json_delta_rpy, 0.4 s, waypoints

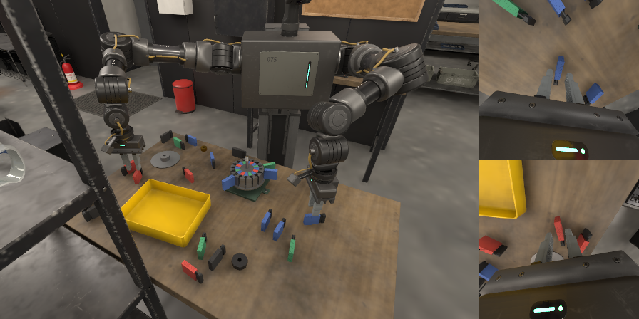R 429 -548 71, 0 0 -100, 7 -100 0, 25. L 586 71 72, 0 0 -100, -99 -15 0, 25. Base. Camera 1118 -101 641, -80 -7 -60, -8 100 -1

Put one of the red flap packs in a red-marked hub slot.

{"right": {"position": {"x": 0.0, "y": 0.7, "z": 0.1}, "rotation": {"roll": -0.2, "pitch": 0.1, "yaw": 0.0}}, "left": {"position": {"x": 0.1, "y": -0.8, "z": -44.2}, "rotation": {"roll": 0.0, "pitch": 0.0, "yaw": 0.5}}}
